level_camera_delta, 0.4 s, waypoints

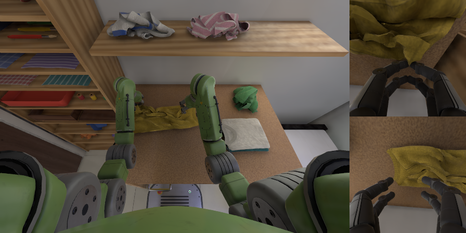R 91 577 423, -5 96 29, -98 0 -19, 60, tips 18 -38 146, 18 38 147, -18 38 146, -18 -38 146. L -240 646 524, -5 92 39, -99 0 -13, 0, tips 19 10 145, 18 -5 144, -18 -5 143, -18 5 143. Base. Head 0 57. Camera 1495, 0 84 54, 100 0 0

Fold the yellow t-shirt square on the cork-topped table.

R500500499500500500501t500500500m500500500r500500500 L502496500500500500500t500477487i500528482m500528483r500473483 B500500500
